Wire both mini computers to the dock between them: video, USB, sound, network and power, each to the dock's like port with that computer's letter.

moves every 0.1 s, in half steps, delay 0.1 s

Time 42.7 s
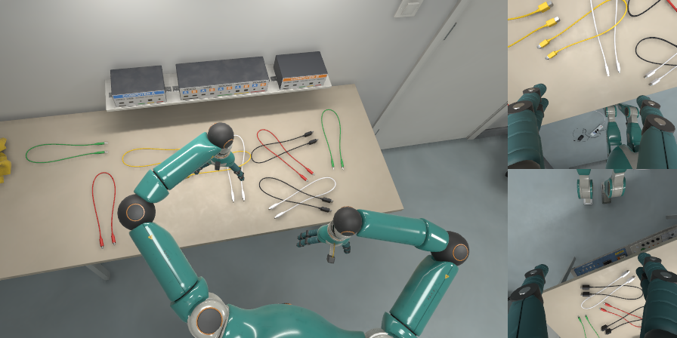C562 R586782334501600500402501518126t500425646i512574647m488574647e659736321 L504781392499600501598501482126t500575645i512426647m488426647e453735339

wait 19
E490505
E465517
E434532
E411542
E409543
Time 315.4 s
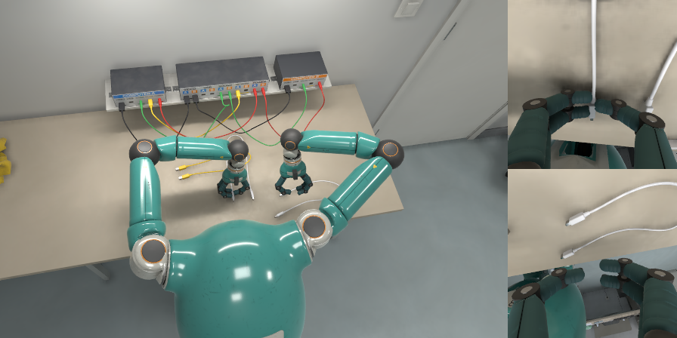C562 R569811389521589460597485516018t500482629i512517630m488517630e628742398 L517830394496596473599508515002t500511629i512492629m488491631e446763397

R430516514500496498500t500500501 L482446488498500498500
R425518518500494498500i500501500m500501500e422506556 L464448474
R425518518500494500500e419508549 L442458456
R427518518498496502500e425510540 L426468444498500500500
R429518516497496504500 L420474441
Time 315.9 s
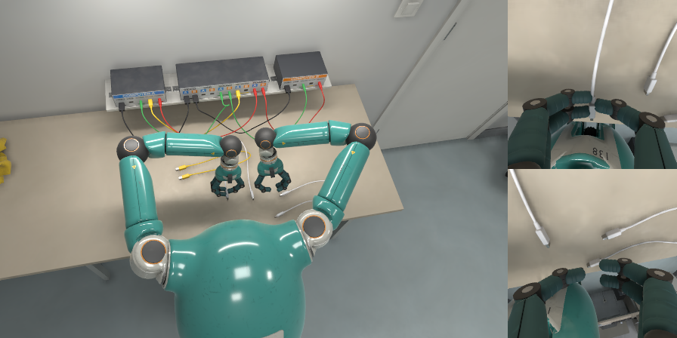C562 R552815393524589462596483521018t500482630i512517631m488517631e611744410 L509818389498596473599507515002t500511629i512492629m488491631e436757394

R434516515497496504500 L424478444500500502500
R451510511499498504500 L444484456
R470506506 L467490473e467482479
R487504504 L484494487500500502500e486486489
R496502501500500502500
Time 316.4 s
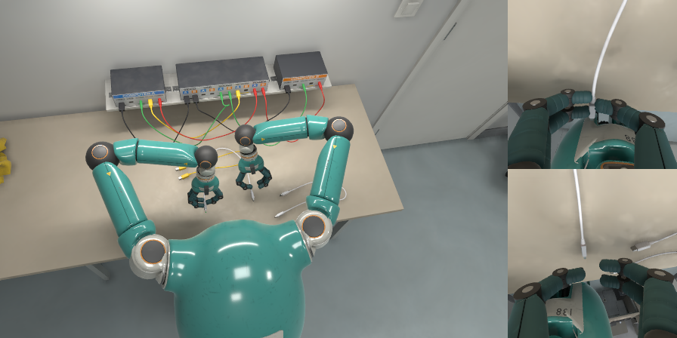C562 R536819396523589460596485523018t500482630i512517630m488517630e596747417 L492813376497596473599507515002t500511629i512492629m488491631e418752385

hold
hold
hold
R500512500
R498526498
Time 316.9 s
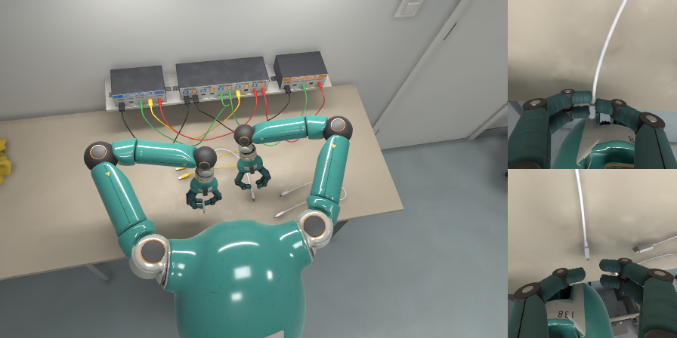C562 R536819397522589460596486523018t500482630i512517630m488517630e596747417 L491812375497596472599508515002t500511629i512492629m488491631e419752385

R499542496500502500500
R499550496
R498548498
R498540500
R500526500
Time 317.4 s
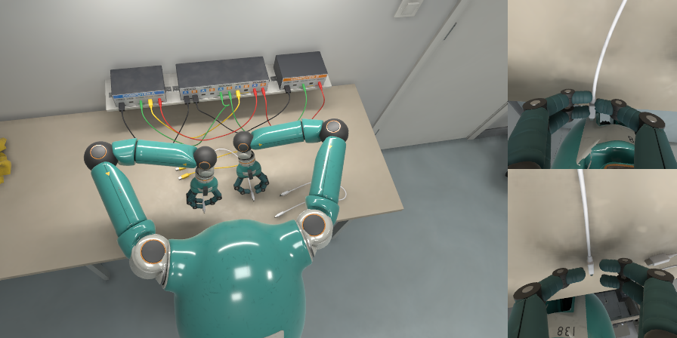C562 R535831396522589460596486523018t500482630i512517630m488517630e594755418 L491812376497596472599508515002t500511629i512492629m488491631e419752386

R500514500
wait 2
Rt500499500
Ri500499501
Rt500504500i500496501m500496500
R500498500m500495500
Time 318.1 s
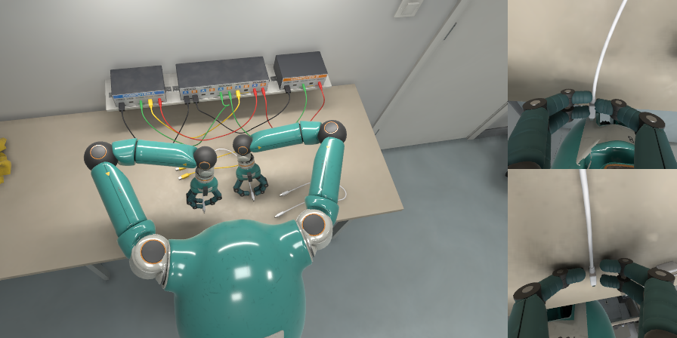C562 R535833396522589460596486523018t500482629i512517630m488517630e594756419 L491812375497596473599508515002t500511629i512492629m488491631e419752386

R500494500t500504500i500496501
Rt500504500i500495500m500495500
Ri500495500m500495500
Rt500503500i500495500m500495500
Rt500499500i500495500m500501500
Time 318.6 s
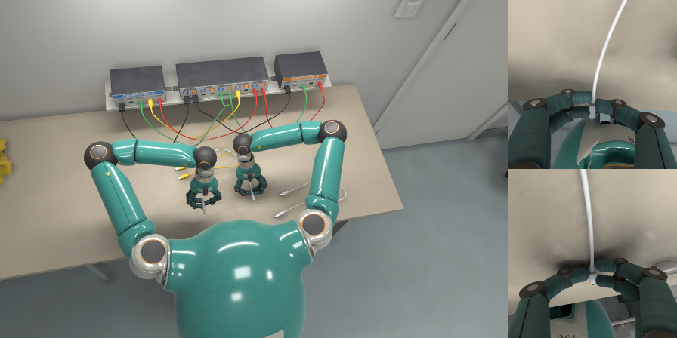C562 R535833396522589460596486523005t500488630i512511631m488510631e594755418 L491812375497596472599508515002t500511629i512492629m488491631e419752386

Rt500504497i500496498m500496498
Rt500514490i500489493m500488493
Rt500522483i500483488m500481488
Rt500524480i500481486m500479486
Ri500481486
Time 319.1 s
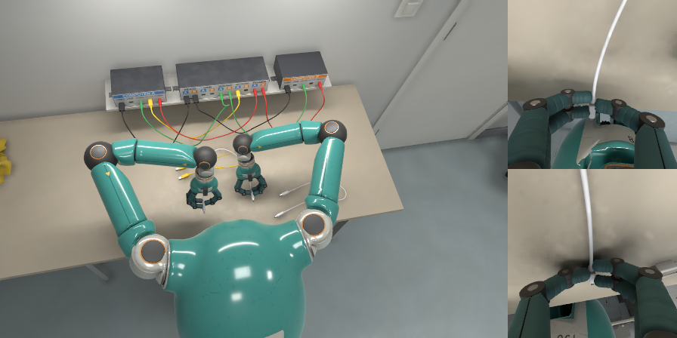C562 R535833396522589460596486523002t500489630i512508630m488509630e594755418 L491812376497596473599508515002t500511629i512492629m488491631e419752386

Rt500523481i500481487m500480487
Rt500520484i500484489m500482489
Rt500518486i500486491m500484491
Ri500485491
Rt500516488i500488492m500486492
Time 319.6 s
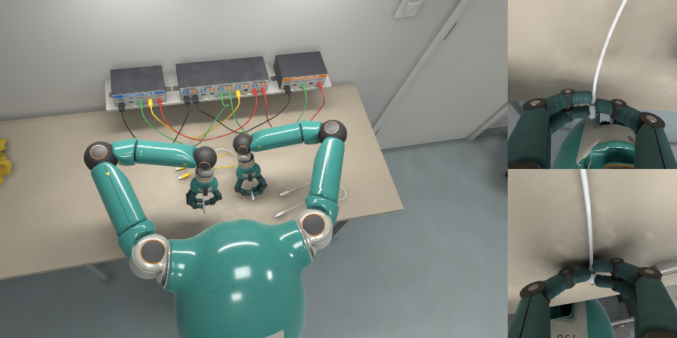C562 R535833396522589460596486523002t500489630i512508630m488509630e594755418 L491812376497596473599508515002t500511629i512492629m488491631e419752386

Rt500506495i500498497m500496497
Rt500494500i500508500m500506500
Rt500491501i500511500m500509500
Rt500489502i500511501m500510501
Rt500494500i500506501m500506501
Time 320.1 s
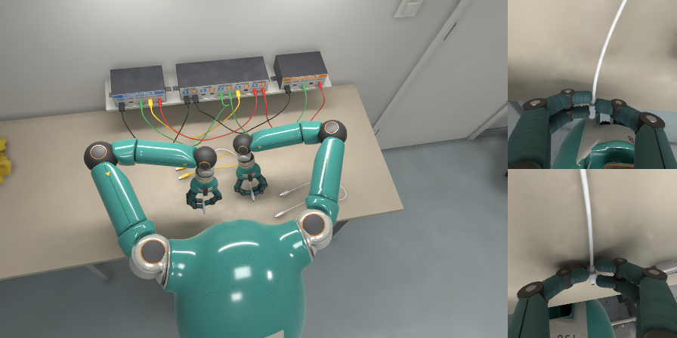C562 R535833396522589460596486523011t500485629i512514630m488514630e594755418 L491812376497596472599508515002t500511629i512492629m488491631e419752386

Rt500498499i500502500m500502500
hold
Rt500501500
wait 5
R500496500
R500488500
R500476500
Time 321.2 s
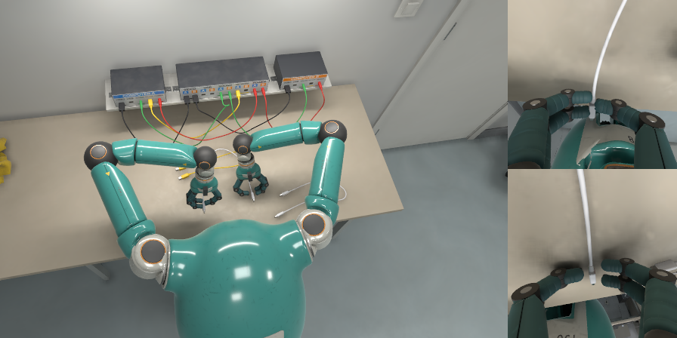C562 R535832396522589460596486523022t500480630i512519631m488519630e594755418 L491812376497596472599508515002t500511629i512492629m488491631e419752386

R500466500e501472496
R500460500e505468495
R500456500e505476495
R502464498
R502476500
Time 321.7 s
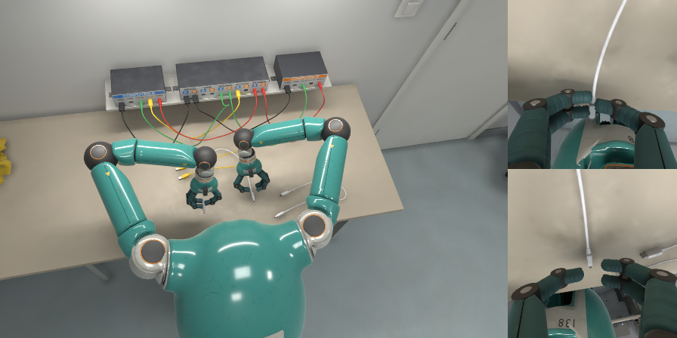C562 R535823396522589460596486522022t500480630i512519631m488519630e595749417 L491812375497596472599508515002t500511629i512492629m488491631e419752386

R500486500
hold
hold
R500502500i500499500
R500514498t500502499m500499499
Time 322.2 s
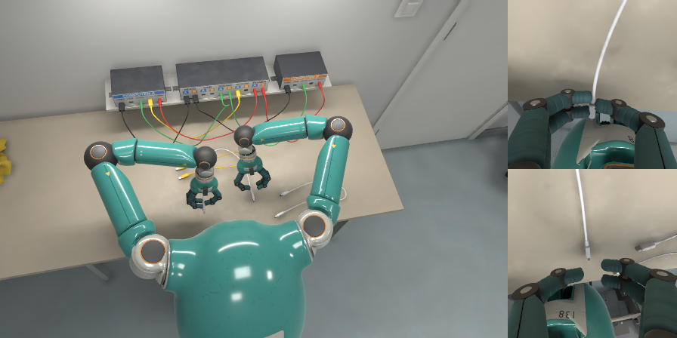C562 R536819396522589460596486523022t500480630i512519631m488519630e596747417 L491812376497596473599508515002t500511629i512492629m488491631e419752386

R500528498502500502500t500506497i500495498m500495498
R501542496t500502499i500498499m500498500
R501550496t500505498i500495498m500495499
R498546498t500500501i500499500m500500501
R498540500t500498501i500501501m500501501
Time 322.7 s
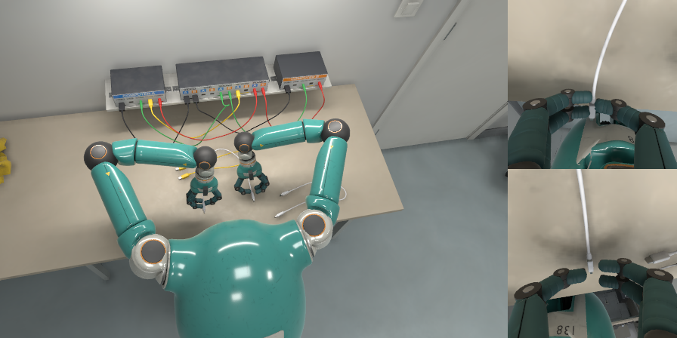C562 R535830395521589461597487523012t500485628i512515629m488515629e595754418 L491812376497596473599508515002t500511629i512492629m488491631e419752386

R500526500t500497502
R502514500
R500506500
Ri500502502
hold
Rt500499501i500502503
Rt500504500i500498502m500496500
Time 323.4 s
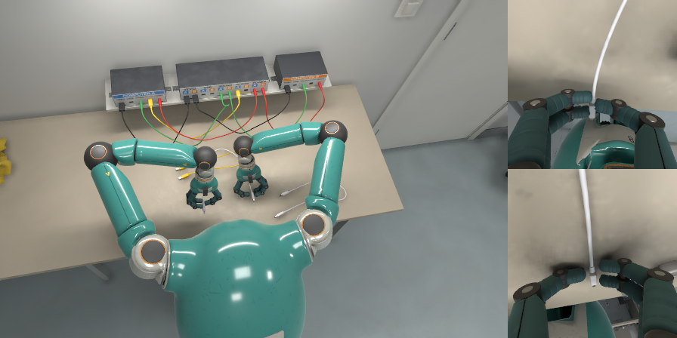C562 R535834395521590461597487522016t500483629i512516629m488516630e594756418 L491812375497596473599508515002t500511629i512492629m488491631e419752386

R500500500i500497502
R500496500500500502500t500504500m500495500
R500496500t500503500i500496501m500495500
Rt500503500i500495500m500495500
Rt500503500i500495500m500495500
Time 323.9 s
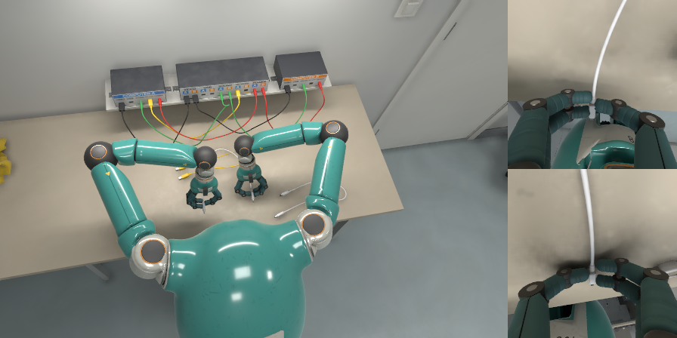C562 R536833395520590461597488522006t500488629i512512631m488510631e595755418 L491812376497596472599508515002t500511629i512492629m488491631e419752386

Rt500498500i500495500m500501500
Rt500504497i500496497m500495497
Rt500514490i500489492m500487492
Rt500523483i500483488m500481487
Rt500524481i500482487m500480486
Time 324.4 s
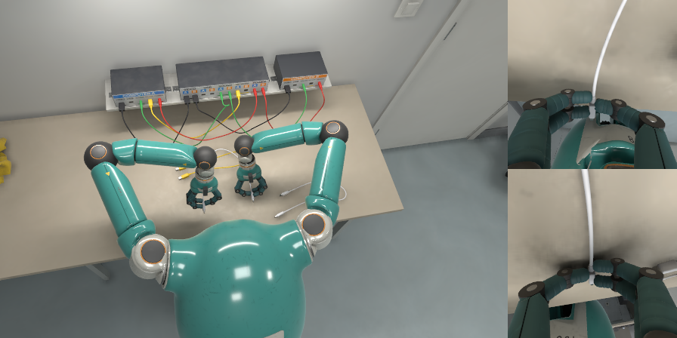C562 R536833395520590461597488522003t500489629i512508629m488509630e595755418 L491812376497596473599508515002t500511629i512492629m488491631e419752386

Ri500482488m500479486
hold
Rt500524480m500478486
Ri500481487
R500500500
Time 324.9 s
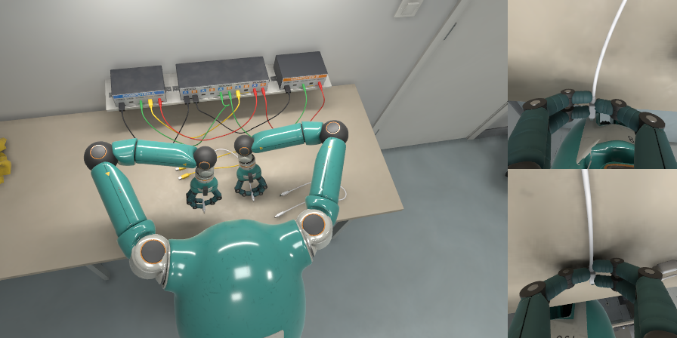C562 R535833395520590461597488522002t500489630i512508630m488509631e595755418 L491812376497596473599508515002t500511629i512492629m488491631e419752386

R500494500 L502496498
R500486498 L503488496
R504474491e501476496 L504478491
R508462479e507470493 L507470487
R513452464 L507464487
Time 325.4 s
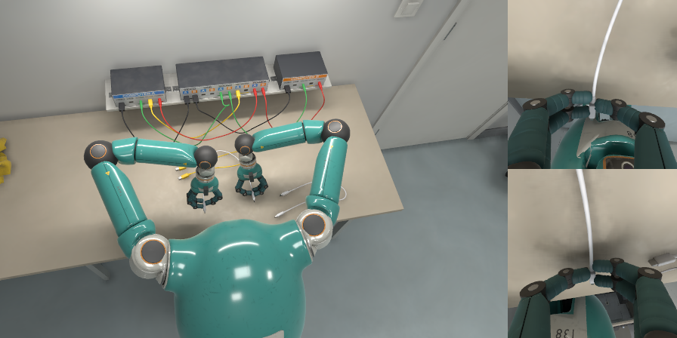C562 R536829393520590461597488522002t500489630i512508630m488509631e596753418 L492809374497596473599507515002t500511629i512492629m488491631e419750386

R518446453 L509460487
R522438449 L509458487
R524430450 L509456487
R521424455 L506456489
R518420461e521454478 L506454491
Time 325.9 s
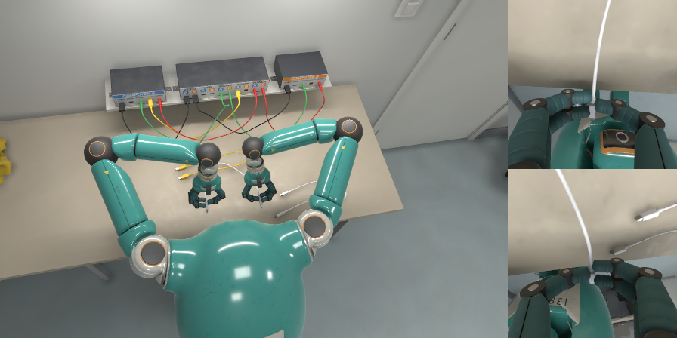C562 R542809380520590461597488522002t500489630i512508630m488509631e604741413 L495796370497596473599507515002t500511629i512492629m488491631e421742385

R515414466e517448475 L508452491
R511410474e515452475 L508450491
R509412484e513460476 L508450491
R506416489e511462478 L505452493
R503438495 L505464495
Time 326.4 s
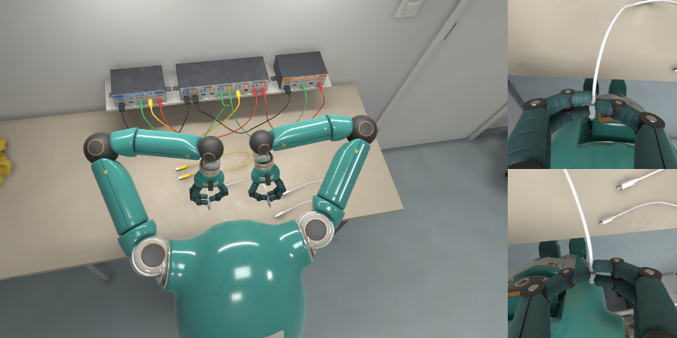C562 R545785374520590461597488522002t500489630i512508630m488509631e608728406 L497783368497596473599508515002t500511629i512492629m488491631e424734384

R502460498 L502478498
R500480500 L500490500
R500494500
hold
hold
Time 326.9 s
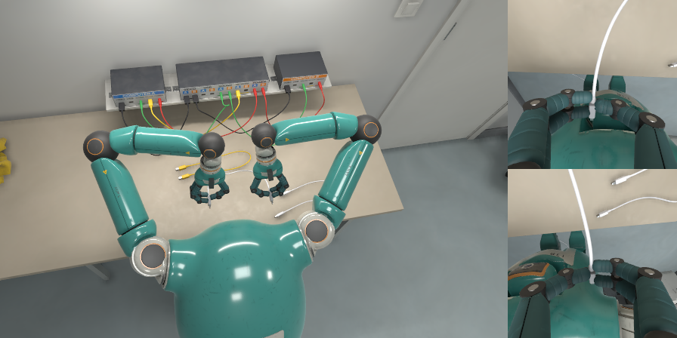C562 R545780373520590461597488522002t500489630i512508630m488509631e609726405 L497780368497596473599508515002t500511629i512492629m488491631e424733383

hold
hold
hold
hold
hold
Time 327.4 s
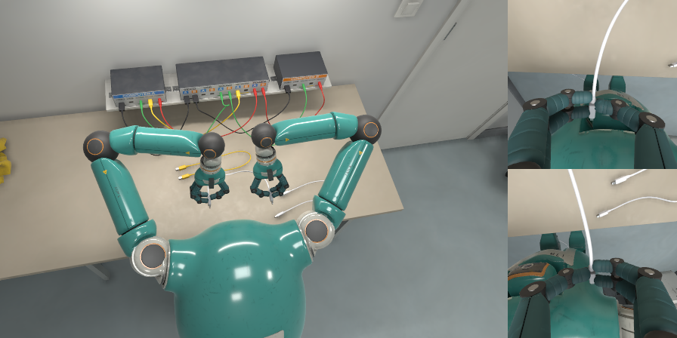C562 R545780373520590461597488522002t500489630i512508630m488509631e609726405 L497780368497596473599508515002t500511629i512492629m488491631e424733383

hold
hold
hold
hold
hold
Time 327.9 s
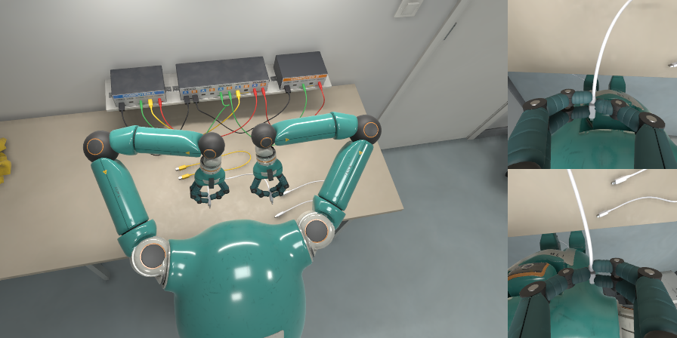C562 R545780373520590461597488522002t500489630i512508630m488509631e609726405 L497780368497596473599508515002t500511629i512492629m488491631e424733383

hold
hold
R495504507502508500500 L495500505500492502500
R487508516502520500500 L487500512497480504500
R476512528500536500500 L477500522494464509500
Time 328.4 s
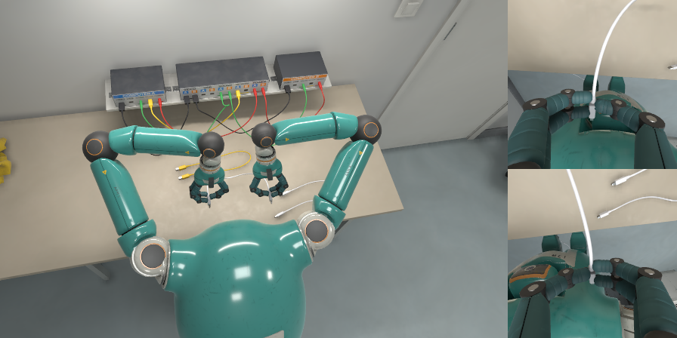C562 R545781374518590461598488518002t500489630i512508630m488509631e609726405 L496780369497596472598509519002t500511629i512492629m488491631e424733383

R468514538502548498500 L469500531493450513500
R465514542501556496500e507504497 L465500534491444515500e464494474
R463514540499560496500e507502497 L463500533489440514500e467496473
R466512538495560495500e506504499 L465500532487440514500e468500475
R468510538491560494500e506506501 L467500532485440513500e472504478
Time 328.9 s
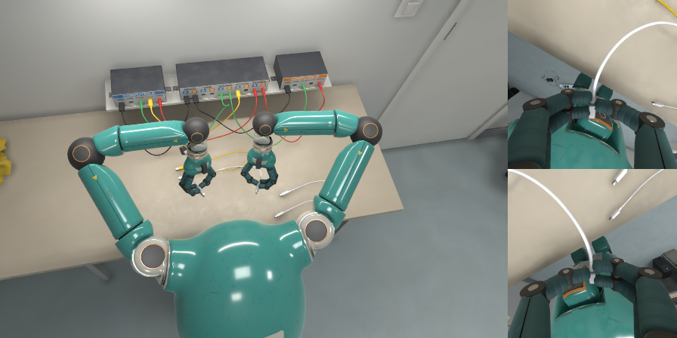C562 R535784384500590455594484470002t500489630i512508630m488509631e610728405 L487780377502593464575522562002t500511629i512492629m488491631e415733377

R470508539489558494500e506508501 L467502532481440513500e470506478
R470504537487558495500e506508499 L467502530480440510500
R471500535482558496500e506508499 L468502528480440508500
R473500533478556496500e508508500 L468500528480442506500
R473498533476554497500 L466500528479442504500
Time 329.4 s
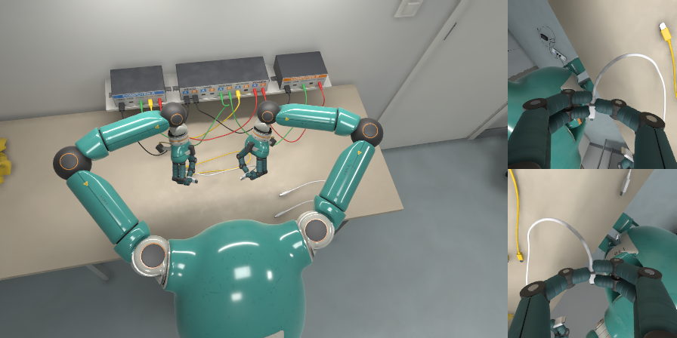C562 R526786395476582448560470425002t500489630i512508630m488509631e612731405 L478780385521585452523543587002t500511629i512492629m488491631e405735369

R473496533474554499500 L466502528477440502500
R475494534471554500500 L466502528476440499500
R475494534471552502500 L466500528476442495500
R475494534469550504500 L466502528477442493500
R475492534466550505500 L466502528475442491500
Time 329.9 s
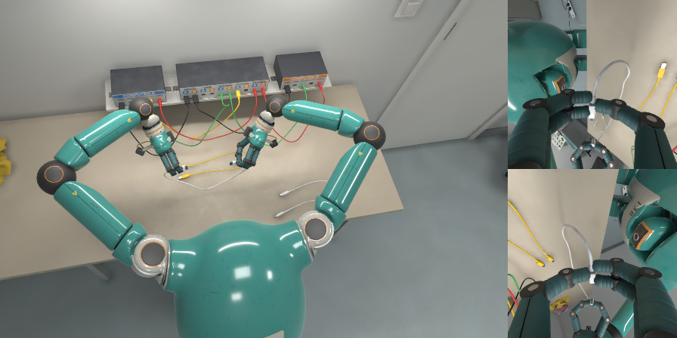C562 R518784404449567446519448417002t500489630i512508630m488509631e616735405 L469780393550573454477562575002t500511629i512492629m488491631e396739360

R477490532466550507500 L466502526476444487500
R477490532467548510500 L464502525478442485500
R475492532467548512500e520512490 L464502527481442482500
R475492534464548515500 L462502529482444480500e473508442
R475492534466548516500 L460502529482444476500e476506438
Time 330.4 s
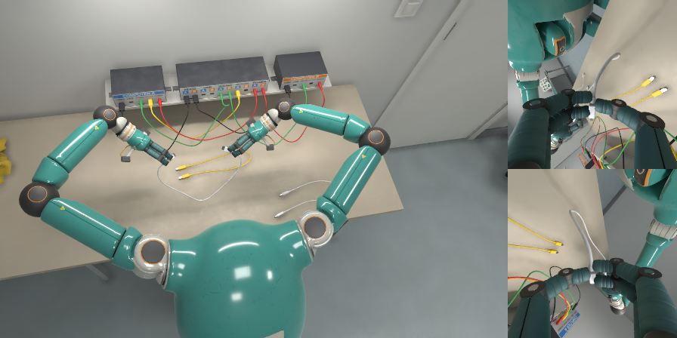C562 R510781413421545458490423437002t500489630i512508630m488509631e622740402 L460780401580555476456580541002t500511629i512492629m488491631e387743345

R474492536468548518500 L459502531483444474500
R473494535467548520500 L459504531485444473500
R470496537469548520500 L456504534488444469500
R467500540471548521500 L452504537490446467500
R464506546473548521500 L447504542493448466500
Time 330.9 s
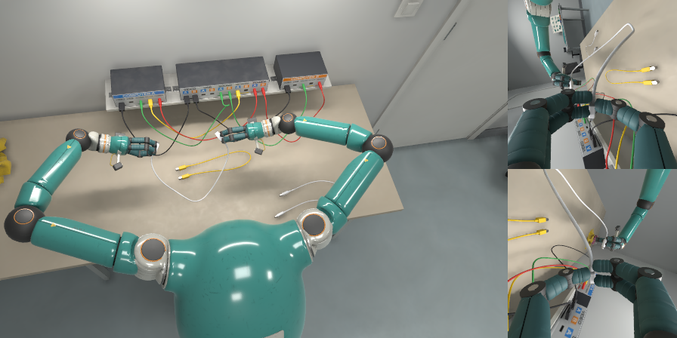C562 R503779423404522485484407466002t500489630i512508630m488509631e626746401 L450780410594532513466594510002t500511629i512492629m488491631e383745332

R460514555475548522500 L438504553497452463500
R457520563478544520500 L434504562499458463500
R458522575484534517500 L438508573500470469500
R464522587489524512500 L445512583500482478500
R472518586495512507500 L462514586500492488500e512528572
